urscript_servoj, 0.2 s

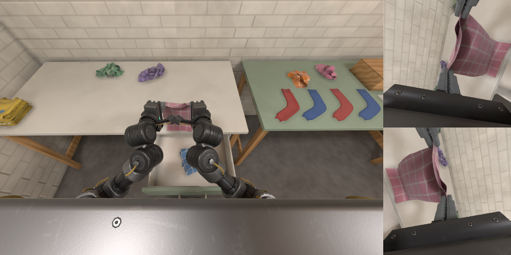R joints 13 -7 -52 119 62 -53 -120, 536 -1 1059, 90 24 -36, 37 0 93, 2. L joints 13 11 -47 130 60 -61 -112, 536 127 1059, 92 -16 -37, -37 0 -93, 2. Torso joints 846. Base. Head 0 57. Camera 120 1 1528, 54 0 -84, 0 -100 0
servoj([0.2214, -0.1181, -0.9032, 2.0731, 1.0848, -0.9328, -2.0936]) # right
rq_move(250) # right
servoj([0.2241, 0.1850, -0.8211, 2.2646, 1.0449, -1.0728, -1.9549]) # left
rq_move(250) # left
set_torso([0.846])
set_base([0.000, 0.000, 0.0000])
set_head([0.0018, 0.9988])

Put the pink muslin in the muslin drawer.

servoj([0.2268, -0.1123, -0.9229, 2.1175, 1.1467, -0.9475, -2.1556]) # right
rq_move(255) # right
servoj([0.2099, 0.1503, -0.8143, 2.3005, 1.0850, -1.0751, -2.0352]) # left
rq_move(254) # left
set_torso([0.845])
set_base([0.000, 0.000, -0.0005])
